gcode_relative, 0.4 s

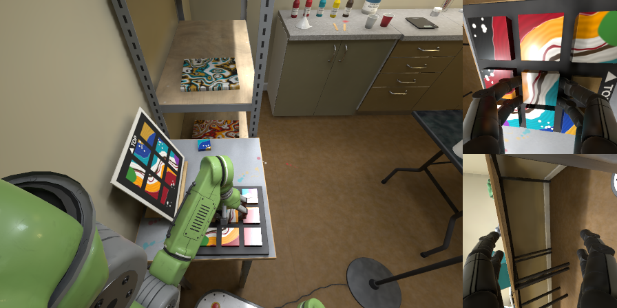R -14 -262 668, -90 -26 -36, 35 10 -93, 126, tips 18 -74 147, 18 74 147, -18 74 147, -18 -74 147. L 384 136 885, 5 -13 -99, -33 93 -13, 54, tips 18 35 146, 18 -34 146, -18 -34 146, -18 35 146. Base. Head 20 51. Camera 101 26 1579, 59 22 -78, 35 -94 0

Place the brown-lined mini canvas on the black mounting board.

T2 G91 G1 X0.0 Y0.0 Z0.0 A0.0 B0.0 C0.0 S58.8
T2 M100 (thumb) 0.0 2.6 -0.3
T2 M100 (index) 0.0 -3.4 0.5
T2 M100 (middle) 0.0 -2.8 0.5
T2 M100 (ring) 0.0 4.4 -0.1
